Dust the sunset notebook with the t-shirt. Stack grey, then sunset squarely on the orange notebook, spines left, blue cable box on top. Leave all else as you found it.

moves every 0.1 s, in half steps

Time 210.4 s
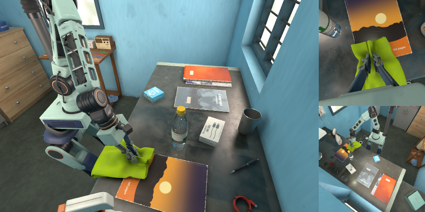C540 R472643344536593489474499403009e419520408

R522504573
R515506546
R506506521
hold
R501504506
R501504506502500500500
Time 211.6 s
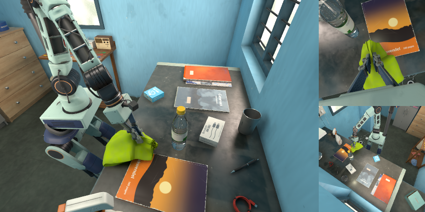C540 R477629358537592490474500403009e403514415

R522438573502504500500
R529470590502510500500
R538490595500518500500
R545496587500528498500
R546514573500534496500
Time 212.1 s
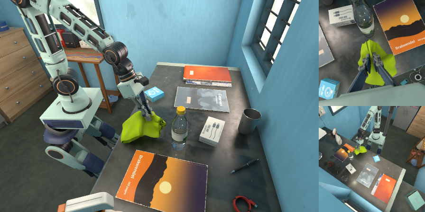C540 R486623381535592483459499409009e390513415

R542540561500534496500
R528566541500526498500
R512584519
R504584504502504498500
R498572498
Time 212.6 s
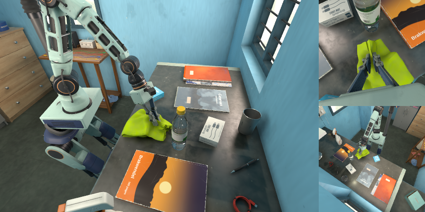C540 R491643388533592478445500416009e408516423

R496546498
R498518498
R498508500
hold
hold
hold
